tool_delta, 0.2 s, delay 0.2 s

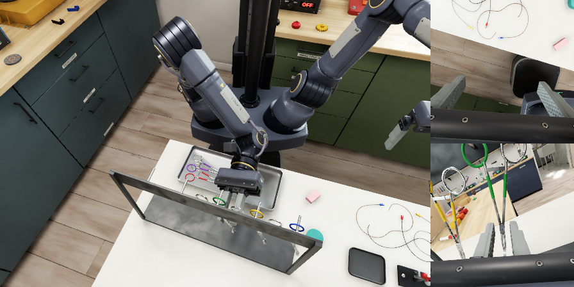R 13 606 215, -32 8 -94, -87 36 33, 22. L 452 512 348, 0 100 0, -99 0 12, 110. Camera 730, -2 82 58, 100 3 0

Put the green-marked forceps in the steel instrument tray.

R500500500500500500478 L500500500500500500500
